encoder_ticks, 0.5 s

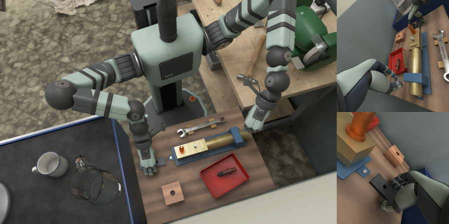R joints 144 44 45 136 65 14 4, 437 -229 13, -1 -1 -100, 98 -18 0, 47, tips 12 9 105, 18 69 105, 3 69 106, -10 70 102. L joints 163 30 24 113 12 -31 -49, 471 137 139, -1 0 -100, -65 76 0, 5, tips 14 -27 105, 13 -51 105, 6 -38 52, -8 -36 47. Torso joints 639. Base. Camera 664 -186 937, -40 9 -91, 35 93 -6
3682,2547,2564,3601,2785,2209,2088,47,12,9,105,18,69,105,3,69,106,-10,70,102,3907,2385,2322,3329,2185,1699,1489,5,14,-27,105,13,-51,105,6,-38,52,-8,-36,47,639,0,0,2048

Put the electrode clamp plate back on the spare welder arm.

3682,2548,2564,3601,2784,2210,2088,28,12,21,105,18,59,105,3,60,106,-10,59,102,3907,2385,2322,3329,2185,1698,1489,0,15,-38,102,15,-40,101,6,-38,52,-8,-36,47,639,0,0,2048
